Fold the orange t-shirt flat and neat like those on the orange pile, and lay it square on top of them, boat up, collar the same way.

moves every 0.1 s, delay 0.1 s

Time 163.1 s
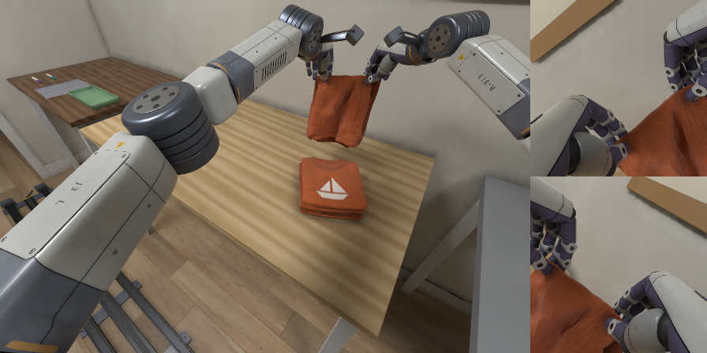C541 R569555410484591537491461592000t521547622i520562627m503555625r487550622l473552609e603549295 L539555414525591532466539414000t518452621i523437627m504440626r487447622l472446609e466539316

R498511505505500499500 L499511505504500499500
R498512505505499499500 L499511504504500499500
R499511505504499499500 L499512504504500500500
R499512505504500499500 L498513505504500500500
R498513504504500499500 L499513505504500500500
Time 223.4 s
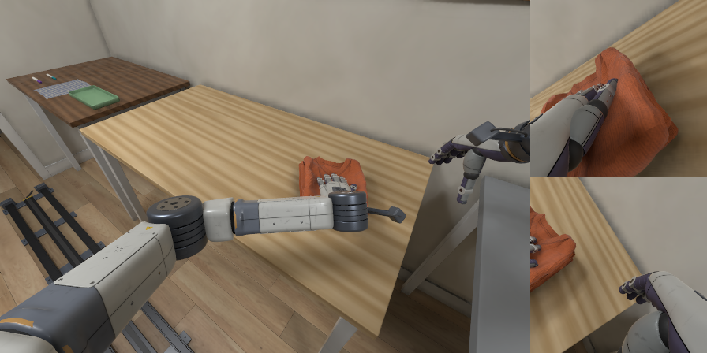C541 R598582341501600507506493600096t515488623i521606624m504606625r487607622l472604602e637559245 L548624354504597523483524404029t556396574i527357597m504347602r482355597l460376584e457587312

Ll500501501
Li500501500m499501502
hold
hold
hold
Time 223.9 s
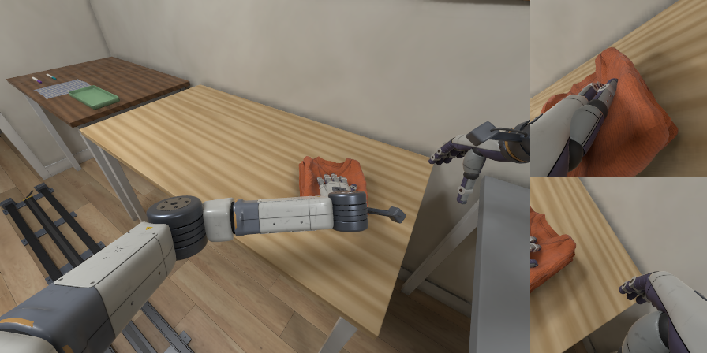C541 R598582341501600507506493600096t515488623i521606624m504606625r487607622l472604602e637559245 L548625354504597523483524404030t556396574i527357596m504347602r482355597l460377585e457587312

Lm500501501
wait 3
Li500500501
Lm500502501
hold
Li500501502
Lm500501501
hold
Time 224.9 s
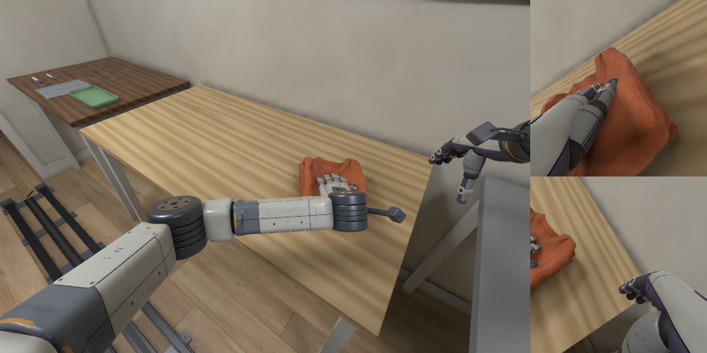C541 R598582341501600507506493600096t515488623i521606624m504606625r487607622l472604602e637559245 L548625354504597523483523404030t556396574i527356597m504347602r482355597l460377585e457587312

Li500500499
Li501499499
Li500500499
Li500501501
hold
